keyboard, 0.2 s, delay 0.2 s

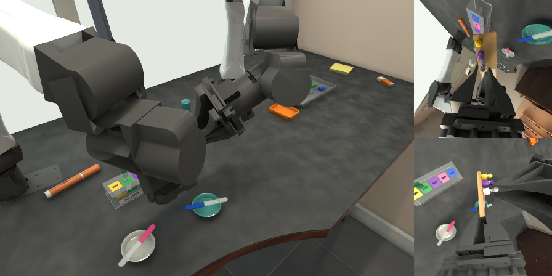R -58 305 348, 34 81 48, 83 -50 26, 8. L -23 306 390, -83 51 -25, 48 39 -79, 21. Camera 447, 0 61 79, 100 0 0

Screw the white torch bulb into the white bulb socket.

R> x8 L> a1 w1 i20 q12 j6
